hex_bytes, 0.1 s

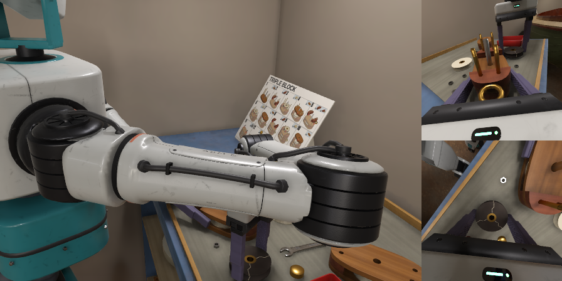R 90 521 592, 0 100 0, 59 1 80, 89. L 24 519 773, 76 31 -57, -60 0 -80, 98. Base. Camera 552, 0 38 93, 100 -1 0

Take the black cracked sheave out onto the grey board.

80080081D8008008006118008008008008008004F8800800800
